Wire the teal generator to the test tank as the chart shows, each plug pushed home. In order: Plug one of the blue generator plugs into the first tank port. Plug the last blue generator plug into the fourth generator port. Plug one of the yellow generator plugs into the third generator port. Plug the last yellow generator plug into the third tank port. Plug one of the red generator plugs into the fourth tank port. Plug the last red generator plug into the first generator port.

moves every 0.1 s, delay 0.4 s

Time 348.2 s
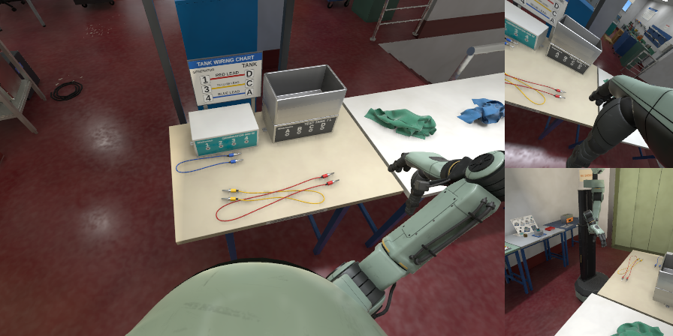C553 R601652343500600500503500600115t519487648i527625649m505626650r484626645e552651276 E503553

hold
B500500499
B501500495
B503500490
B504500485
B505500481
B506500476
B507500472
R501500499 B508500467
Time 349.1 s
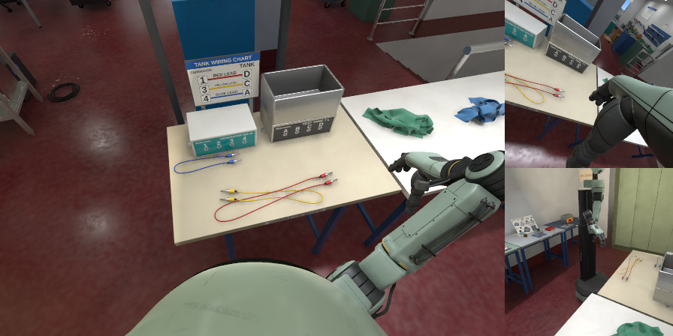C553 R601652343500600500503500600115t519487648i527625649m505626650r484626645e552651276 E503553

B509500463
B510500459
B511500456
B512499452
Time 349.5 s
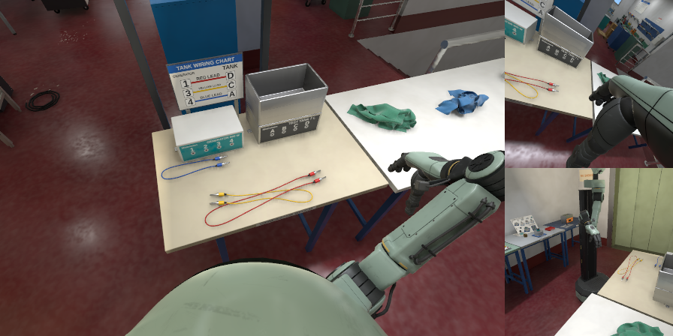C553 R601652343500600500503500600115t519487648i527625649m505626650r484626645e552651276 E503553

B513499449
B514499446
B514499443
B515499441
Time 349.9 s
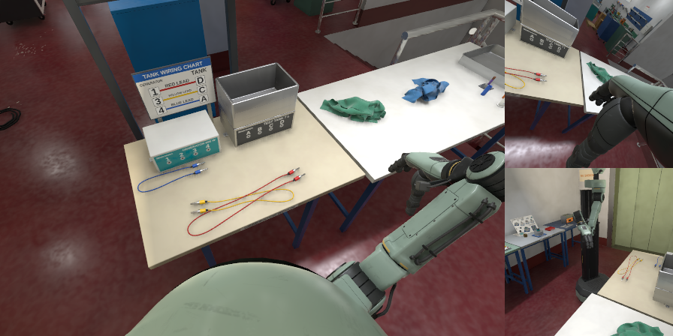C553 R602652343500600500503500600115t519487648i527625649m505626650r484626645e552651276 E503553

B516499439
B516499436
R500500500 B516499434
B517499434
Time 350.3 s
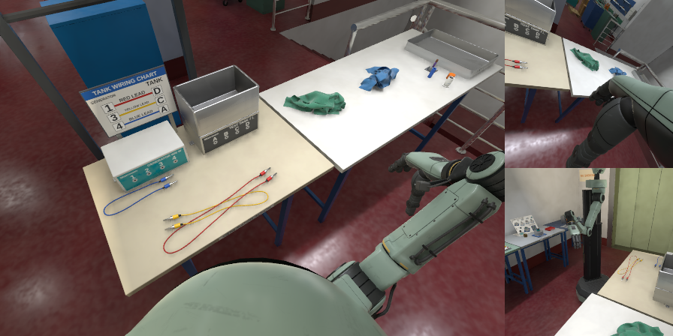C553 R602652343500600500503500600115t519487648i527625649m505626650r484626645e552651276 E503553

B517499432
R500500500 B517499431
B517499431
B518499431
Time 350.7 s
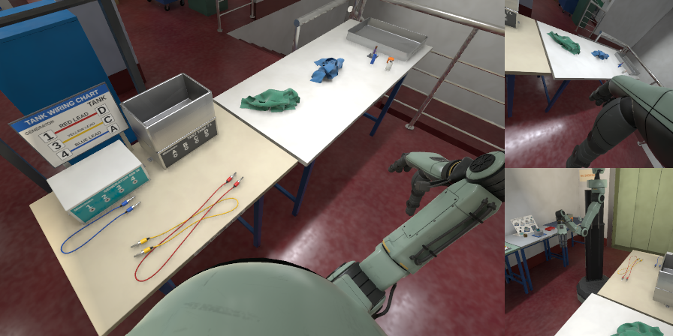C553 R602652343500600500503500600115t519487648i527625649m505626650r484626645e552651276 E503553

B518499431
B517499432
B516499433
B516499434
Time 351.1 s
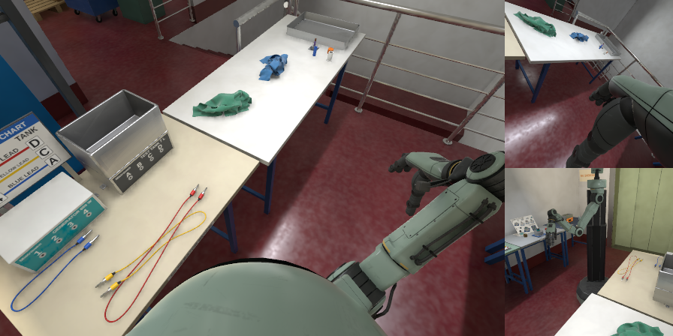C553 R602652343500600500503500600115t519487648i527625649m505626650r484626645e552651276 E503553

B517499435
B516499437
B515499439
B515499442
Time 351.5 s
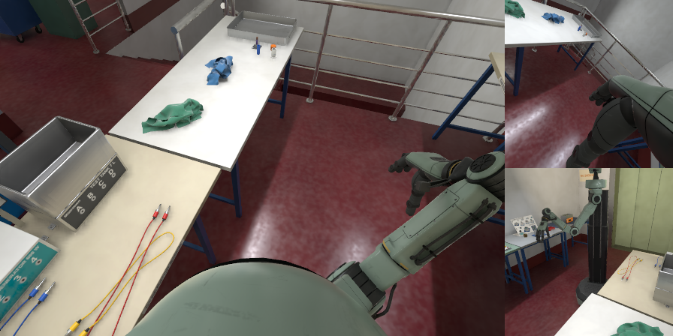C553 R602652343500600500503500600115t519487648i527625649m505626650r484626645e552651276 E503553

B514499445
B513499448
B512499451
B512499455
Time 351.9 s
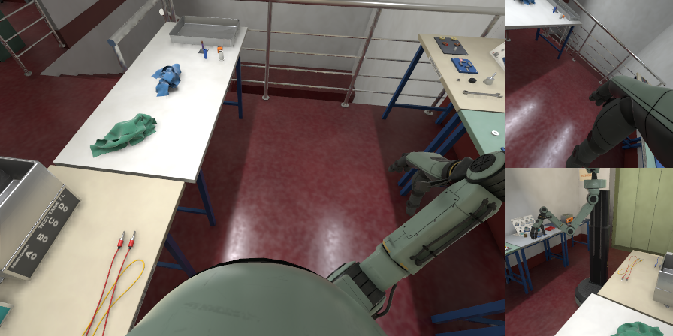C553 R602652343500600500503500600115t519487648i527625649m505626650r484626645e552651276 E503553

B511499459
B509499462
B508499466
B508499471
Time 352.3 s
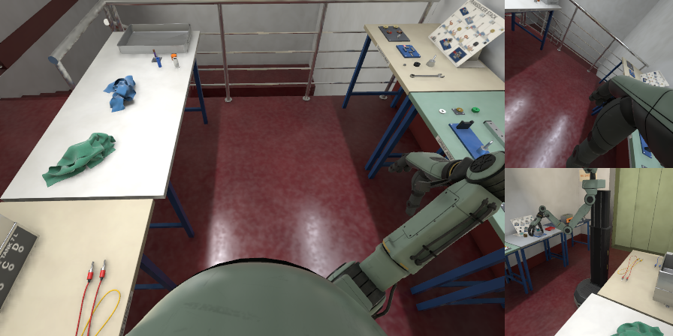C553 R602652343500600500503500600115t519487648i527625649m505626650r484626645e552651276 E503553

R499500500 B507499475
R499500501 B505499479
B504499484
R499499500 B503499488
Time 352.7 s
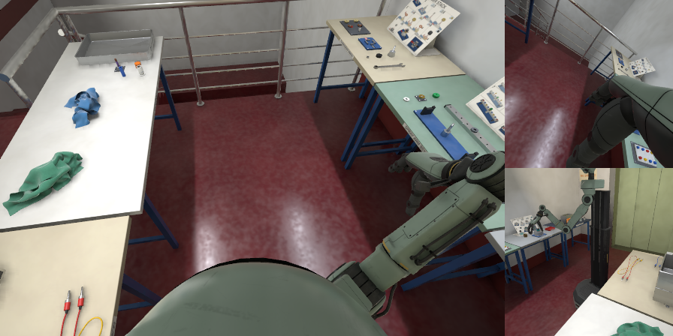C553 R602652343500600500503500600115t519487648i527625649m505626650r484626645e552651276 E503553

B501499493
hold
B500499503
B501499508
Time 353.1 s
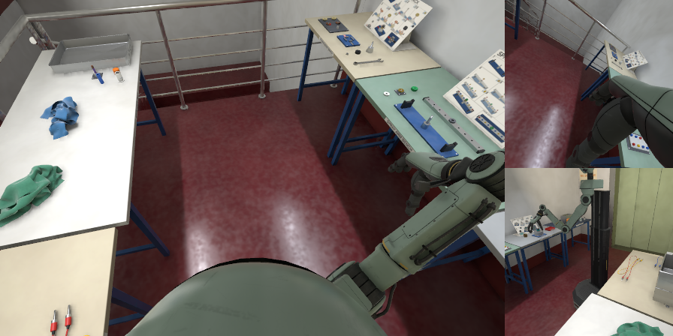C553 R601652343500600500503500600115t519487648i527625649m505626650r484626645e552651276 E503553

B502499515
B503499522
R499500501 B503499528
B503499533
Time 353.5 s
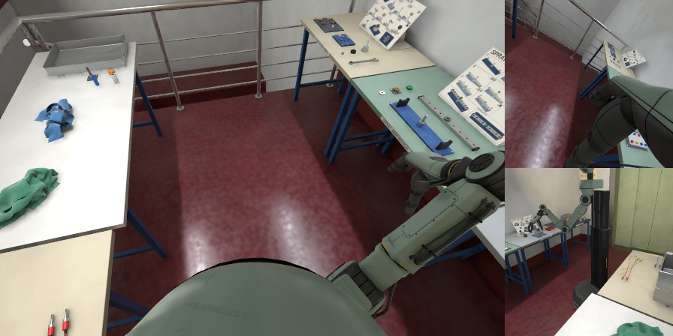C553 R601652343500600500503500600115t519487648i527625649m505626650r484626645e552651276 E503553

R499500500 B504499538
R499500500 B505500543
B505500547
B506500551
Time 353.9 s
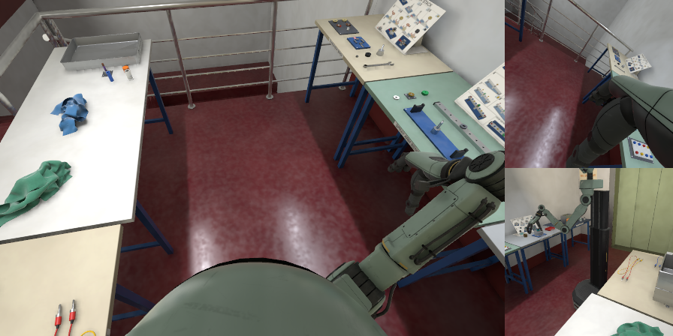C553 R601652343500600500503500600115t519487648i527625649m505626650r484626645e552651276 E503553

B506500555
B507500560
B507500562
R499500501 B507500565
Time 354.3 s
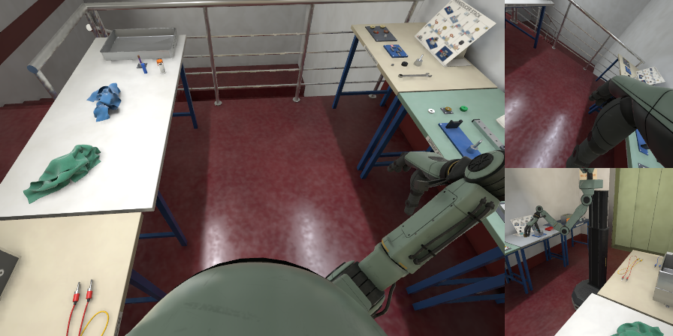C553 R601652343500600500503500600115t519487648i527625649m505626650r484626645e551651276 E503553

B507500567
B508500569
B508500569
B508500570
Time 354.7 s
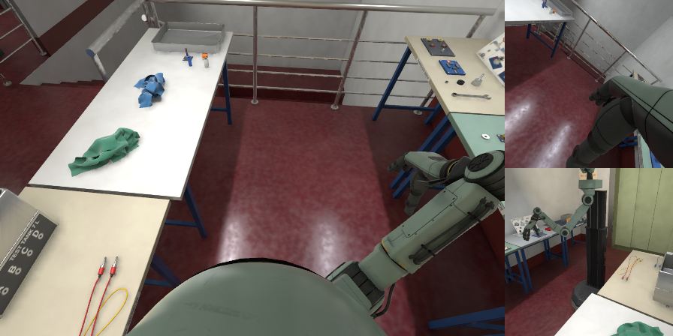C553 R601652343500600500503500600115t519487648i527625649m505626650r484626645e551651276 E503553

B508500570
B508500570
B508500569
B508500567
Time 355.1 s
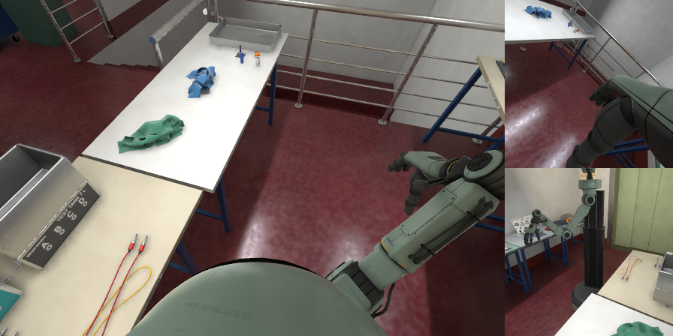C553 R601652343500600500503500600115t519487648i527625649m505626650r484626645e551651276 E503553

B508500565
B507500562
B506499558
B506499554
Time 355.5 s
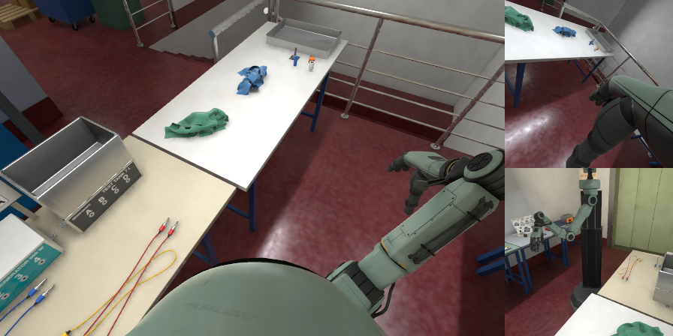C553 R601652343500600500503500600115t519487648i527625649m505626650r484626645e551651276 E503553

B506499550
B506499546
R501500500 B505499541
B504499536
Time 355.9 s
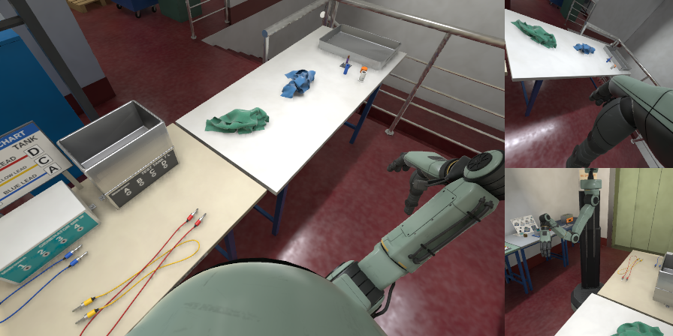C553 R601652343500600500503500600115t519487648i527625649m505626650r484626645e551651276 E503553

B504499530
R500499498 B503499524
B502499519
R501500499 B502499511
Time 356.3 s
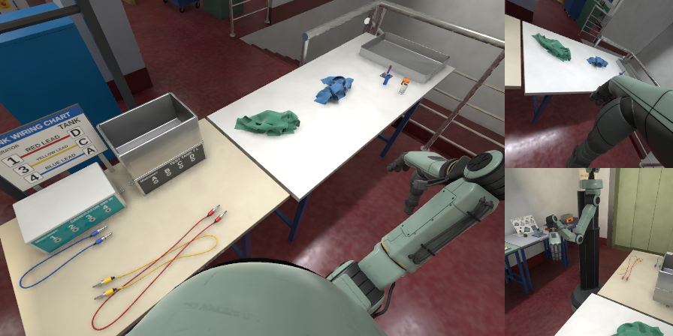C553 R601652343500600500503500600115t519487648i527625649m505626650r484626645e552651276 E503553

B502499505
hold
hold
hold
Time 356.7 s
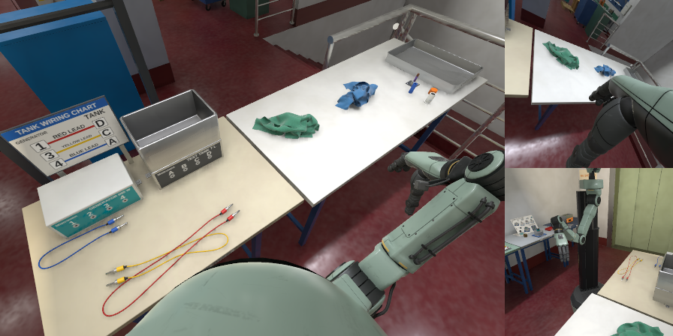C553 R601652343500600500503500600115t519487648i527625649m505626650r484626645e552651276 E503553

B500500500
R500504500e500504500
R500510500e500510500
R500515500e500516500
R500520500e500520500
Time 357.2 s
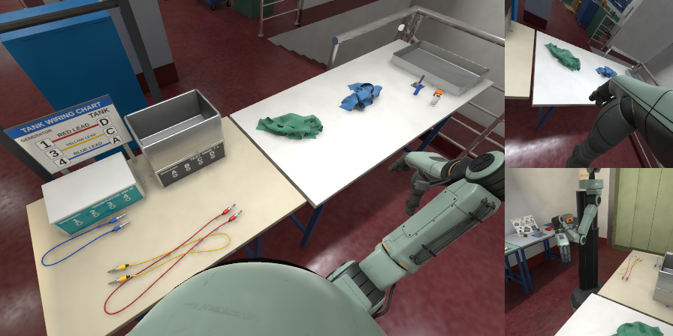C553 R601652343500600500503500600115t519487648i527625649m505626650r484626645e552651276 E503553

R500525500e498523499
R500526500e498523499
R500523500e499522499
R500521500e500521500
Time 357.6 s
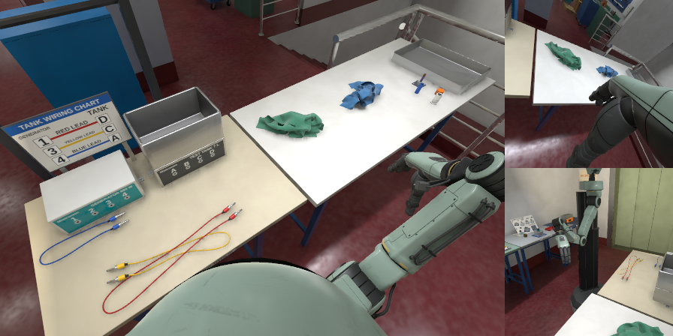C553 R601652343500600500503500600115t519487648i527625649m505626650r484626645e552651276 E503553

R500520500e500521500
R499519500e500520500
R499519500e500520500
R500519500e500520500
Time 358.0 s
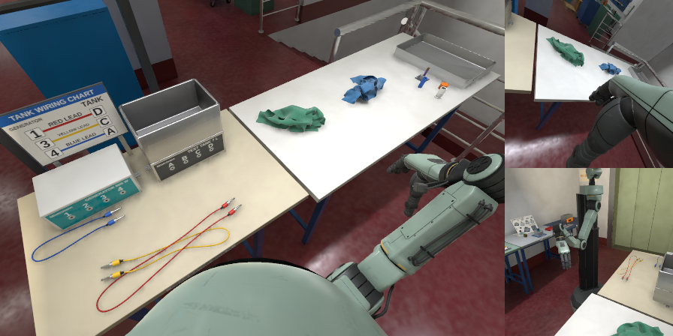C553 R601654343500600500503500600115t519487648i527625649m505626650r484626645e551652276 E503553

R500520500e500520500
R500520500e500520500
R500519500e500520500
R500519500e500519500
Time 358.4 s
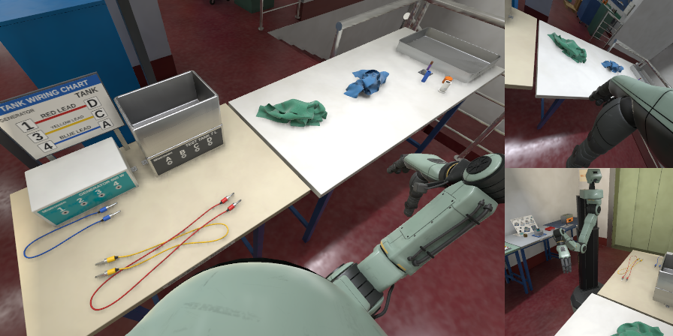C553 R601654343500600500503500600115t519487648i527625649m505626650r484626645e551652276 E503553

R500518500e500519500
R500514500e502517502
R500508500e503512502
hold
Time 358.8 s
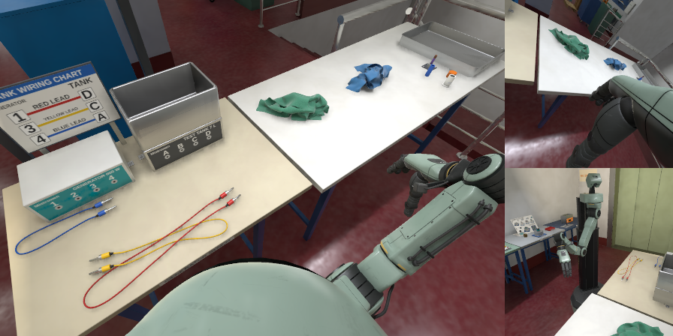C553 R601654343500600500503500600115t519487648i527625649m505626650r484626645e551652276 E503553

hold
hold
hold
hold
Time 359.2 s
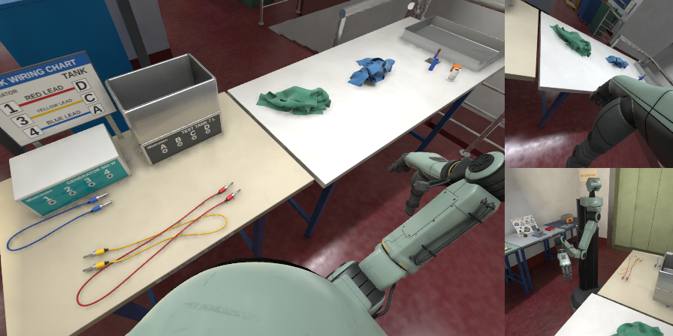C553 R601652343500600500503500600115t519487648i527625649m505626650r484626645e552651276 E503553

E505500
E526501
E558503
E589505
E606505
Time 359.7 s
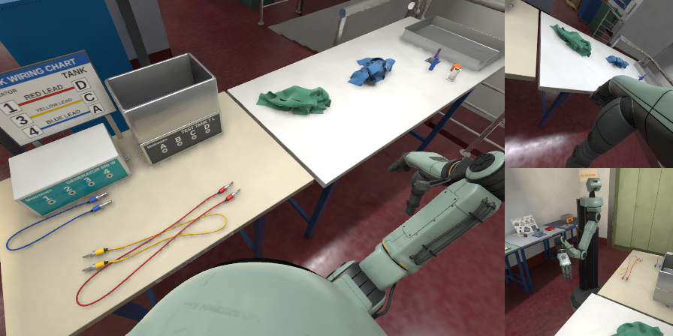C553 R601652343500600500503500600115t519487648i527625649m505626650r484626645e552651276 E503553

E605505
E585504
E552503
hold
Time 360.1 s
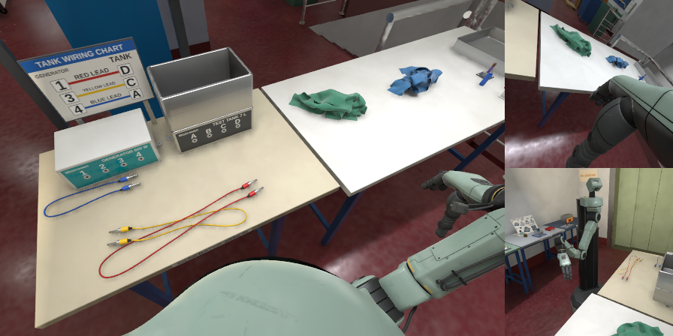C554 R623652320500600500523500597115t519487648i527625649m505626650r484626645e560651265 E515553

hold
hold
hold
hold
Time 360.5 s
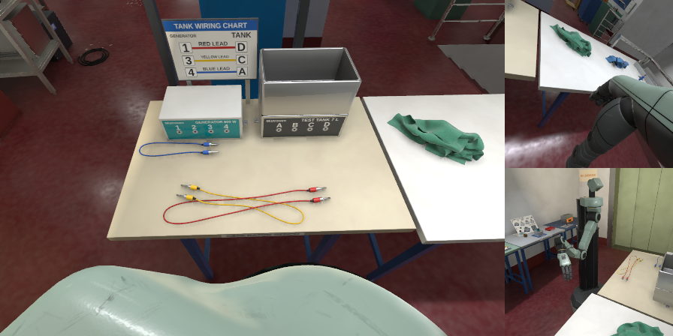C555 R648651266500600500559500581115t519487648i527625649m505626650r484626645e569650238 E537554

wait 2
Ri498500500m500490500r500497500
Ri496500500m500464493r500471500
Ri494500499m501437469r501436480
Ri494500499m502441451r502431450
Rm504465449r503454442
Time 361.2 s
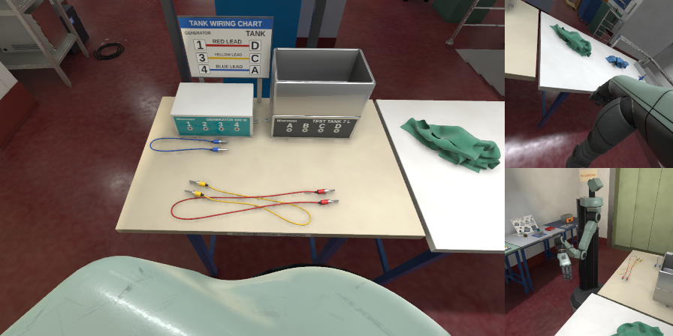C555 R649651261500600500561500579115t519487648i527625649m505626650r484626645e570650236 E539555

Rr502485456
hold
Rm500499496r500500492
Rm500500499
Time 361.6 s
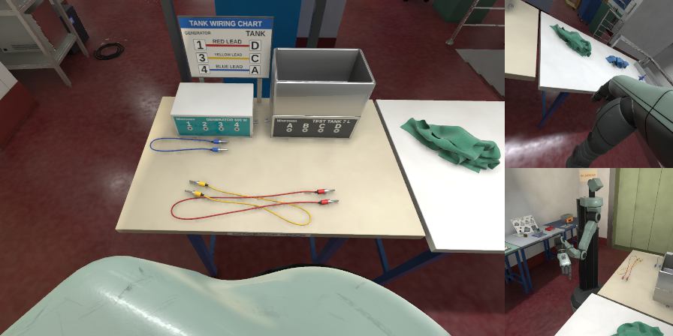C555 R649651261500600500561500579085t519487647i520625648m507558611r485555612e570650236 E539555

Ri500496501r500500498
R494501505499499499500t500504501i500489502
R485501511498499497500t500507501i500487502
R476502517497498496500t500510501i500487501
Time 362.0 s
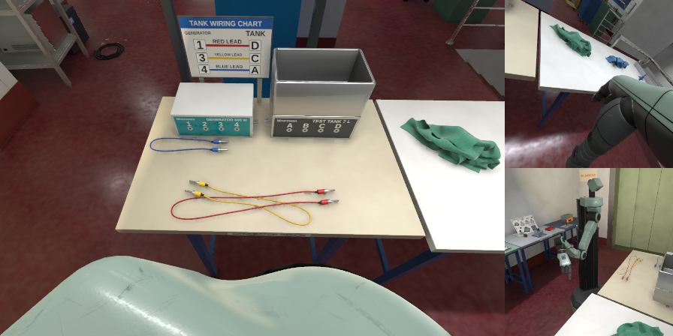C555 R649651261500600500561500579082t519487647i520625648m508552590r486549581e570650236 E539555

R471503522496497495500t500511500i500489500
R464505528495497494500t500511500i500489498
R457506532494496493500t500511500i500489492
R453506535494496492500t500510500i501490487
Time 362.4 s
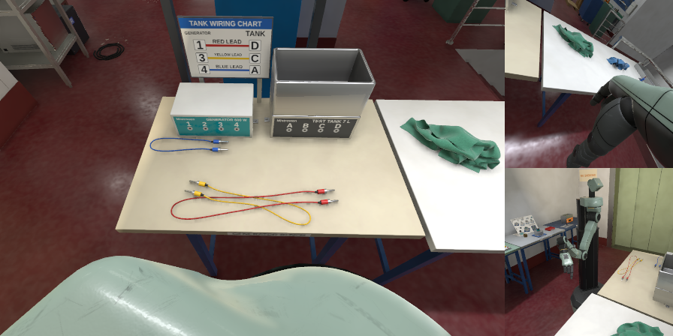C555 R645652264503600498560500580071t520492649i520613650m508553590r487549580e567652238 E539555

R451506537494495492500t500510495i502491483
R452506536494495492500t500511487i502491488
R455505533495496492500t501510484i502491494
R458505531496496493500t502509485i502490499
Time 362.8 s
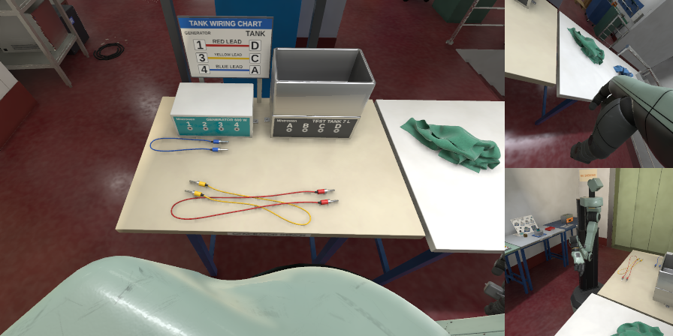C555 R628654277515598490556500583050t520506649i520597645m508553590r487549580e553660245 E539555

R462505529496496494500t502508491i501494500
R464505527496497494500t501509496i500495500
R466505526497497494500t500509499
R466505525497496494500
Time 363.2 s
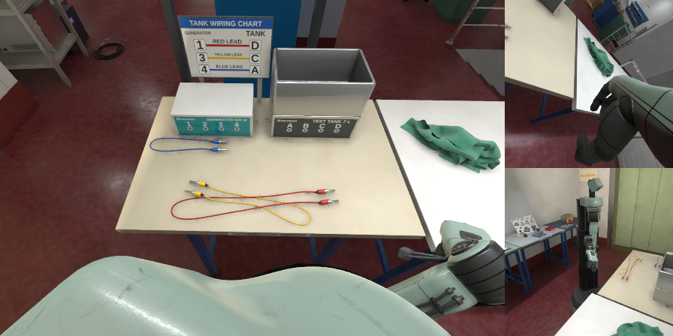C555 R607656291529594483551500586030t521520635i522586631m508553590r487549580e534668250 E539555

R467504524497496494500t500502500
R467504524497497495500t500501500
R467505525498497495500t500498499i500498499
R468505525498497495500t501503498i501495498m500500497r500500498
